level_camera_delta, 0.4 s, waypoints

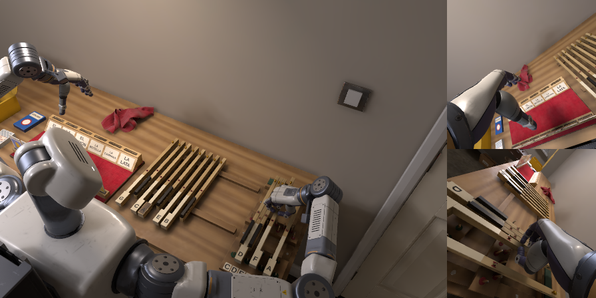R 236 959 687, -6 99 8, -88 -9 46, 1, tips 17 35 106, 18 58 109, 6 43 69, -10 41 61, -22 40 55. L -432 701 906, 0 100 0, -46 0 -89, 96, tips 15 12 123, 21 -106 124, 4 -106 125, -13 -107 122, -28 -104 102. Base. Camera 1031, 4 70 72, 100 -6 0

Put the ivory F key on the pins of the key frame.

R500517500499500500499t500502499i500498498m500500500r500500500l500499500 L500500500 B500500500
